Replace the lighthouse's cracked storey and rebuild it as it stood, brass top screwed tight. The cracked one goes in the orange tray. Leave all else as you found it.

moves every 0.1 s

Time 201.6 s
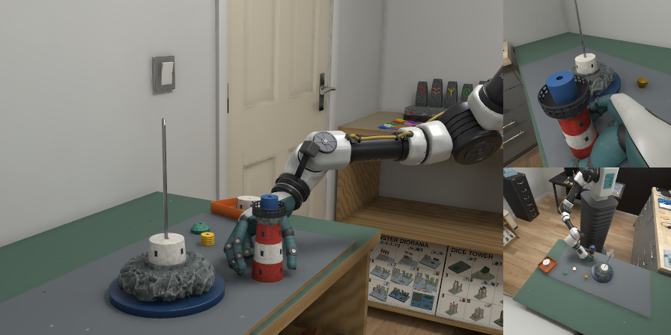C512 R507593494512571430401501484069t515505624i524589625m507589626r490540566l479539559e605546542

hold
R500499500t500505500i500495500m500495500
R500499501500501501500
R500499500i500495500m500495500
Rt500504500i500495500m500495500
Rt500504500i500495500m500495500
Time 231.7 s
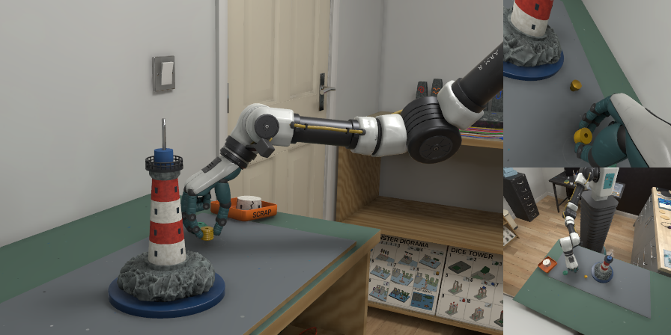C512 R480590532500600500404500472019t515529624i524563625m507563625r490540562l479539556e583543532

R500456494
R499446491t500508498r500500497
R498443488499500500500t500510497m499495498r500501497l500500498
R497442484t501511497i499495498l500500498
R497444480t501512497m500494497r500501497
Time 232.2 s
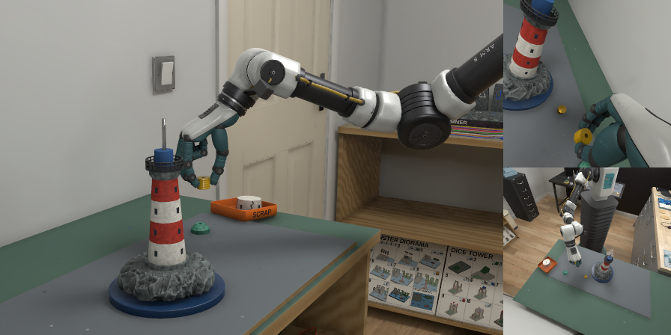C512 R479562526500600500404500472019t515529624i523562625m506563625r490541558l479540553e580537536

R496446475t501511497i499494498l500501499
R495448472r500501498l500501499
R494452467
R493454463
R492458459r499502499l500501499
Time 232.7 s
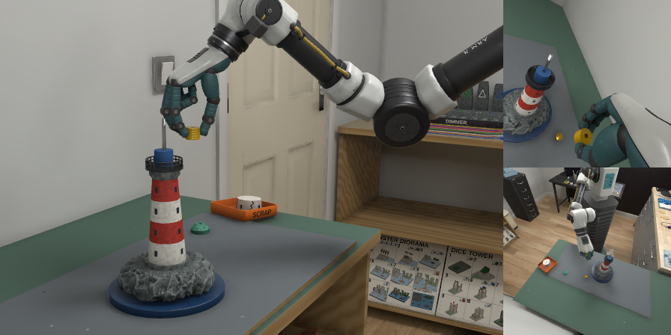C512 R475537510500600499404500472019t515528624i523562625m507562625r490542556l478541551e566533523

R492462456
R491467452
R491471450
R491479450
R492486454
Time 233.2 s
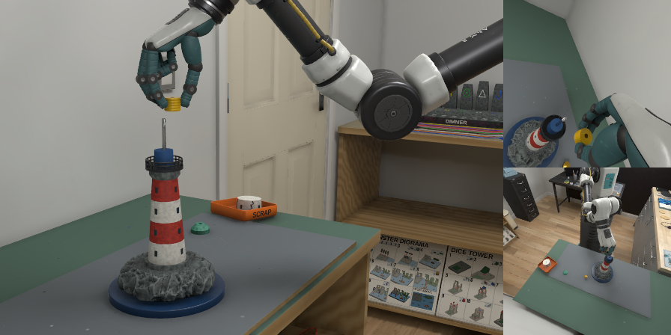C512 R470524485500600499404500472019t515528624i523562625m507562625r489543556l478542551e554527496

R494493465
R497498479
R499499490
hold
hold
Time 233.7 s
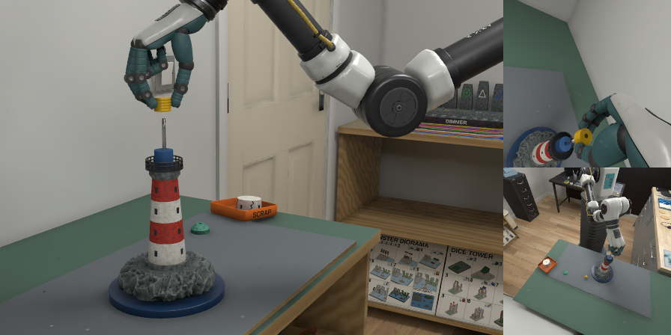C512 R468523477500600499404500472019t515528624i523562625m507562625r489543556l478542551e553524486

R502499499
hold
R502500499
R502502499
R502503500
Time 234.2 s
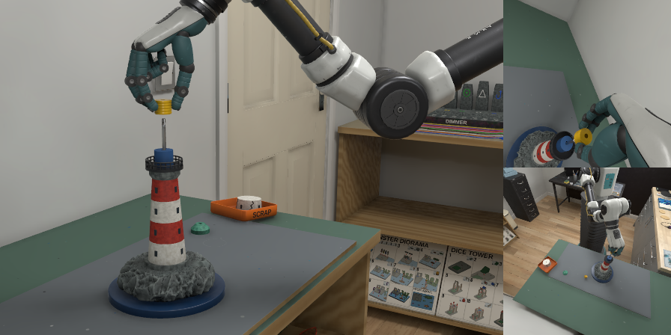C512 R468524477500600499404500472019t515528624i523562625m507562625r489543556l478542551e553525486

R502502499
R502502499
R502503499
R502504499
R501505499
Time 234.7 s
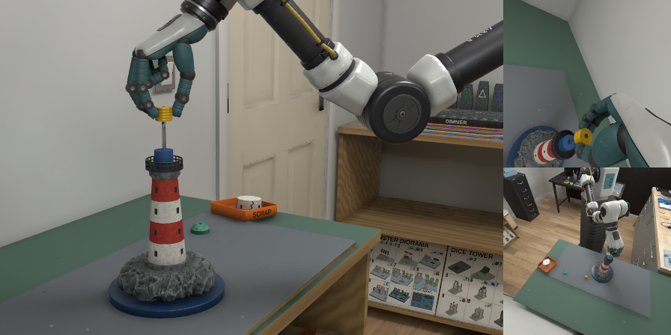C512 R469527477500600499404500472019t515528624i523562625m507562625r489543556l478542551e554526486

hold
hold
hold
R502505500
R502512500
R502518500
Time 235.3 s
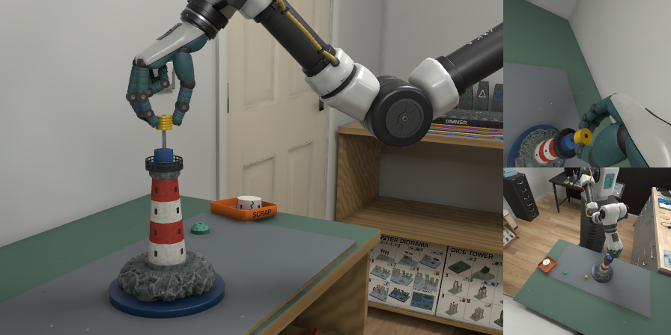C512 R469531477500600499404500472019t515528624i523562625m507562625r489543556l478542551e555529487

R501519500
R501515500
R502509499
R502502499
hold
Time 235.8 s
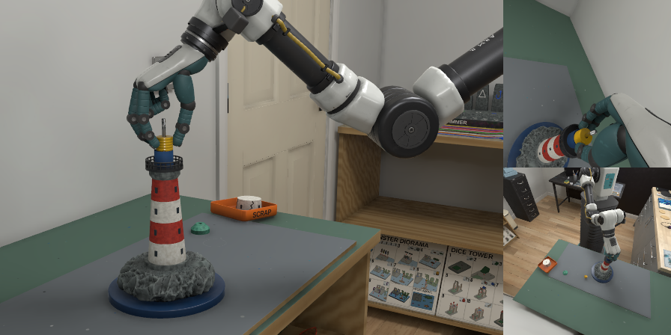C512 R469538477500600499404500472019t515528624i523562625m507562625r489543556l478542551e558532487

hold
Rt501509498i500496499m499496499
Rt500503500i500499500m500499500
Rt500499500i500501500m500501500
Rt500497500i499503500m501503500
Rt500495500i500505500m500505500
Rt500483500i500519500m500518500r500498504l500498504
Ri500519500m500519500l500499503
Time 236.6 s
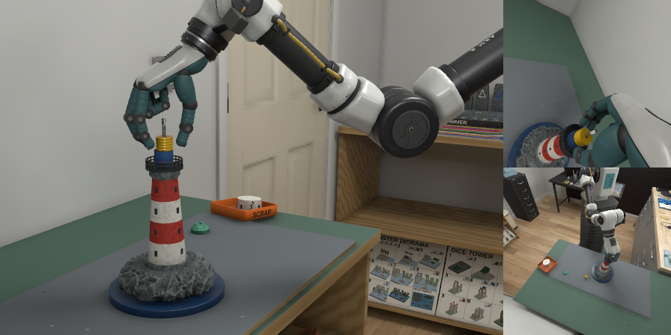C512 R469538477500600499404500472041t515518625i524574626m507574626r490542558l478541552e558532487

Rm500514500r500498507l501498506
Rm500505500r500500504
Rt500499500i500501500r500500502l500500503
Rr500500502l500500502
hold
Rr500500502l501499502
Rr500500502l501500501
R501497499l501500501
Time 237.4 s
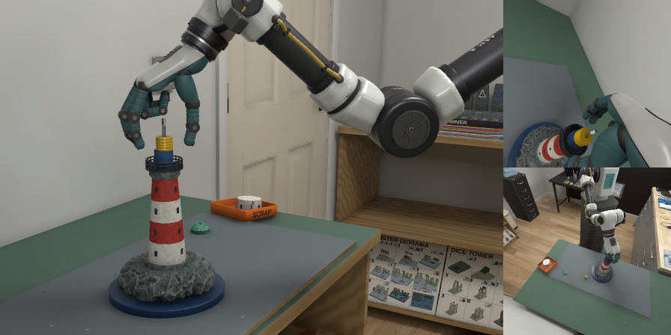C512 R469538477500600499404500472058t515510625i523583625m507584625r490541565l478539559e558532487

R501490499
R501480500r500499501
R501470501
R502467504
R503476515
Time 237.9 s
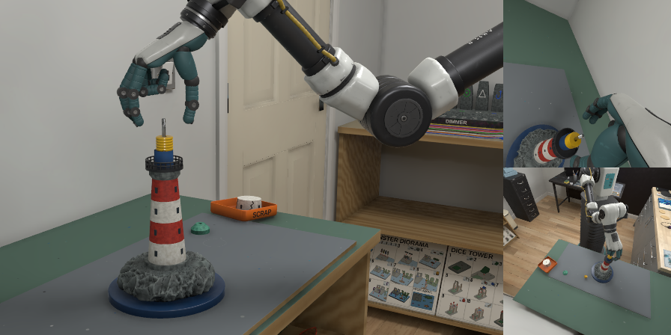C512 R468528478500600499404500472058t515510625i523583625m507584625r490540566l479539559e554527487

R505492529
R506512543
R507525552
R507534554
R507537553
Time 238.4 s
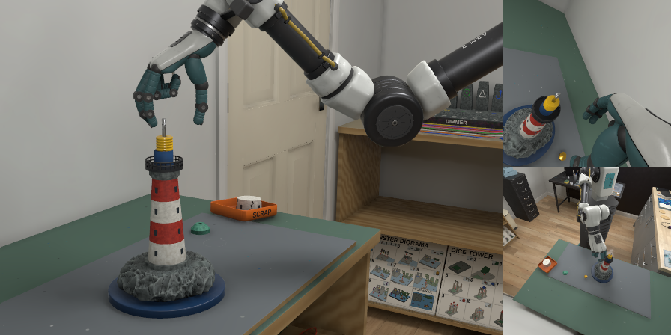C512 R471535500500600500404500472058t515510625i523583625m507584625r490540566l479539559e559531508

R507539551501500500500
R507540550
R507542549
R507543548
R507544548
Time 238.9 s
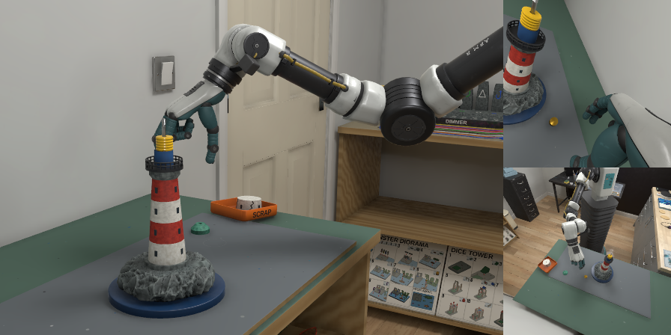C512 R474557527500600500404501472058t515510625i523583625m507584625r490540566l479539559e572534531

R506544546
R506545543
R505543538
R504533526
R503520515
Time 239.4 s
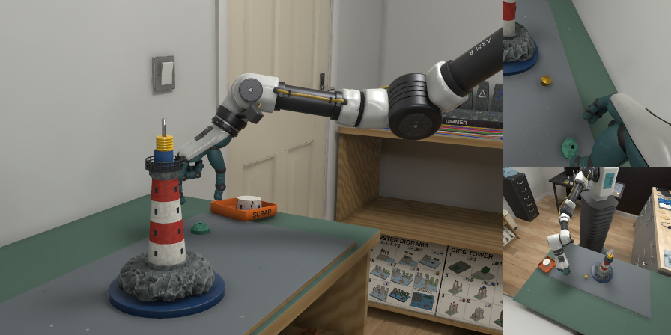C512 R476580548500600500404500472058t515510625i523583625m507584625r490540566l479539559e577533538

R502509506
hold
R502498499
hold
R501499499
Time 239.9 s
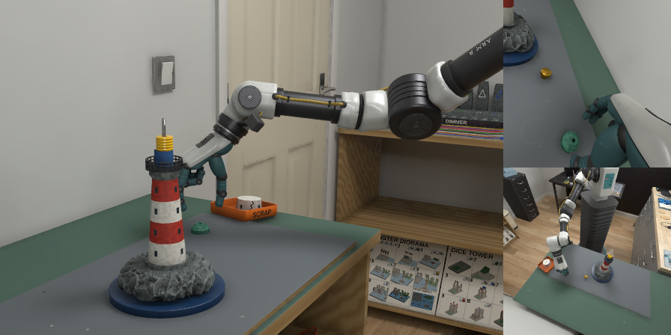C512 R476583550500600500404500472058t515510625i523583625m507584625r490540566l479539559e577533538

R501504499t501505500i500498500m500497500r500500499
R500511499t500502500m500498500r501500500
R500519500t500504500i500498500m500498500
R500524500t500499500
R501521499
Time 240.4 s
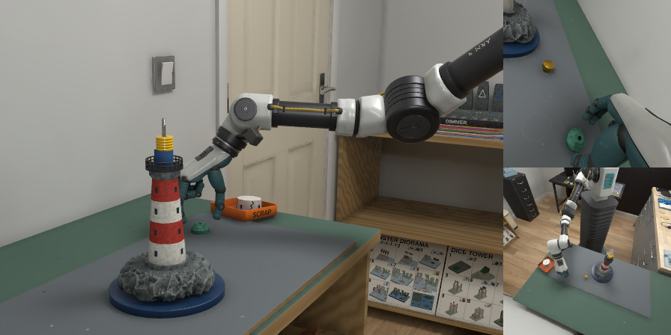C512 R476591550500600500404500472053t515513625i523581626m507581626r491540566l479539559e574534534

R501514499t500499500r499500500
R502506500
hold
hold
R503500499t500505500i500495500m500495500
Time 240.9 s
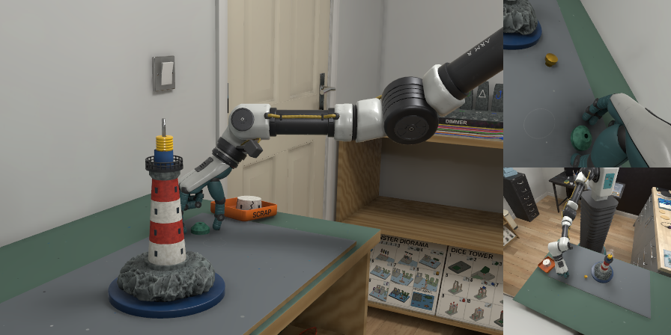C512 R475595550500600500404500472053t515513625i523581625m507581625r490540566l479539559e573534532

hold
hold
Ri500495500m500495500
Rt500505500i500495500m500495500
Ri500494500m500495500
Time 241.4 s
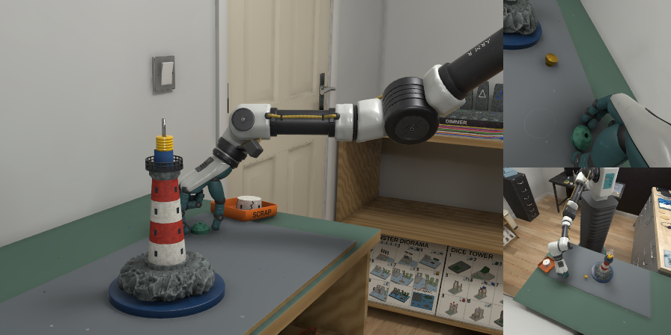C512 R476595550500600500404500472045t515516625i524577626m507573625r490540566l479539559e573534532

Rt500505500m500495500
Rt500506500i500494500m500495500
Ri500493500m500495500
Rt500507500m500495500
Rt500502499i500492499m500497500
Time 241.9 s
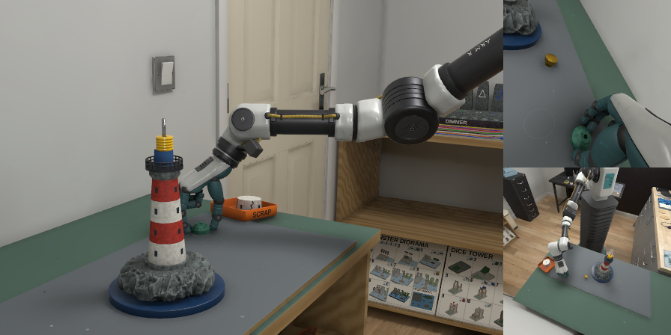C512 R475595550499600500404500472036t515519625i524573626m507567626r490540566l479539559e573534532

R503501499i500491499m500500499
Ri500492499
Rt500502500i500499500m500498500
R503500499t501507499i499498499m499496499r500500499
R503499499500499499500t501511499i499496499m499494499r500500497l500500497
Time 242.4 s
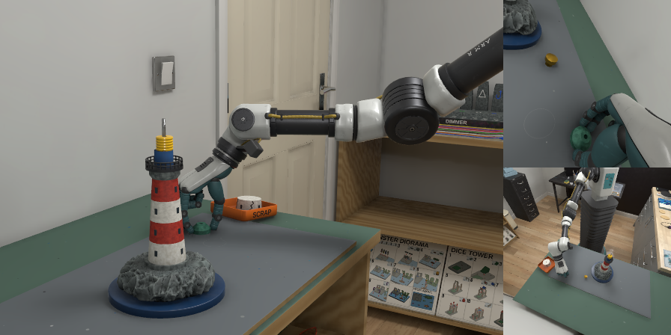C512 R476595550500600500404500472033t515519624i524568626m506567625r490540566l479539559e573534532

hold
Ri499494499r500500497l501500497
Rr500500497l501501498
Rl501501498
Rr500500497l500500498
R502498499r500501497l500500498
R502497499
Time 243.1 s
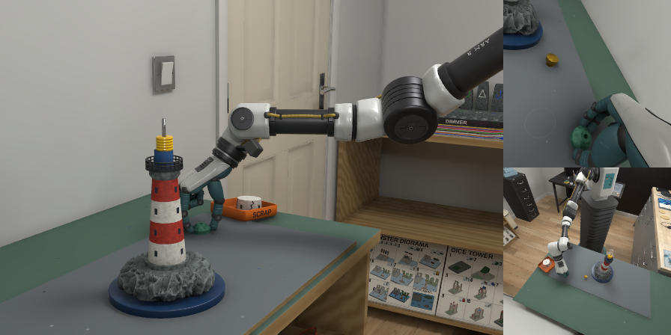C512 R476595550500600500404500472032t515520625i523567626m506567626r490540560l479540554e573534532

R502495499r500501497l500501498
R502493499
R502490499
R502489499t500510498r500501499l500501499
hold
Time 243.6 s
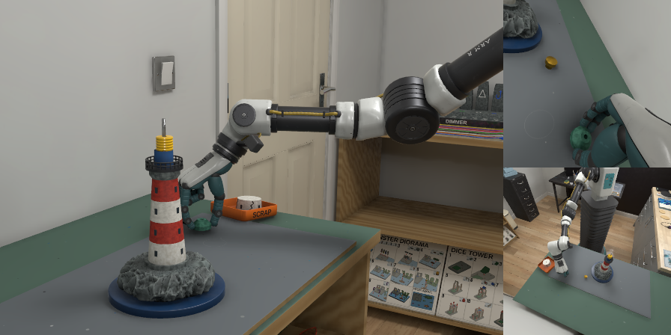C512 R476592550500600500404500472032t515520625i523567626m506566626r490541557l478541552e574534534

R501495499
R501497499i500496499r500501499
hold
R502497499
R502492499
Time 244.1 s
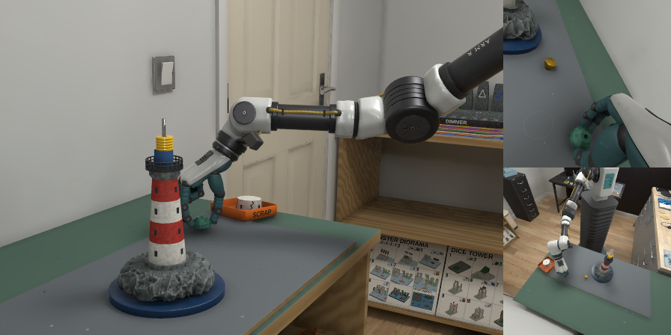C512 R476591550500600500404500472032t514520624i524567626m506567626r490542556l478542551e574534534

R502485499
R501474497
R501463494
R500453491
R500448488
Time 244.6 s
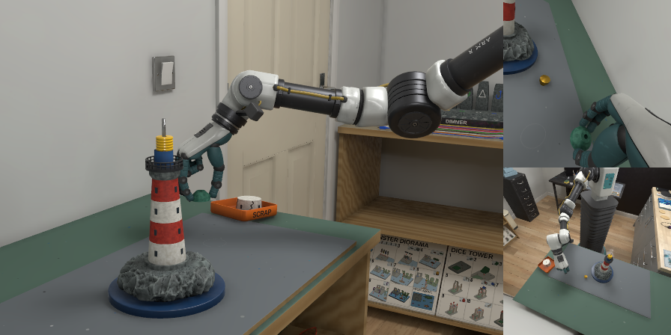C512 R476575547500600500404500472032t514520624i524567626m506567626r490542556l478542551e576532538

R499447484
R499449479
R499451475500501500500
R498454471
R498457467
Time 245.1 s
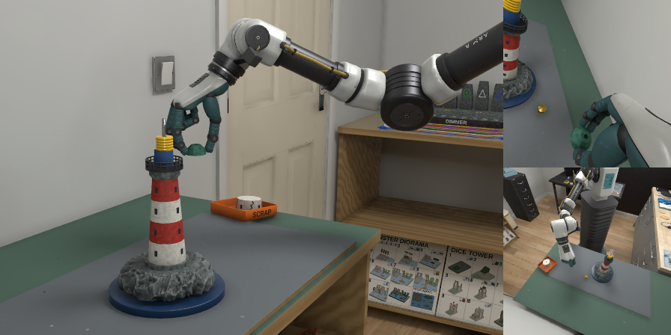C512 R474550535500600501404500473032t514520624i524567626m506567626r490542556l478542551e573529538

R497459463
R497463461
R496465457i499495499m500494498r499501500
R496469455
R496472453
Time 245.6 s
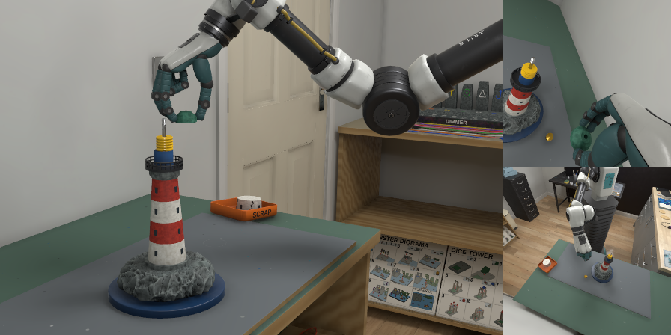C512 R472533514500600500404500472032t514520624i524567626m506566626r490543556l478542551e562528522

R497476452
R497479450
R496483450
R496487450501500501500
R497491453
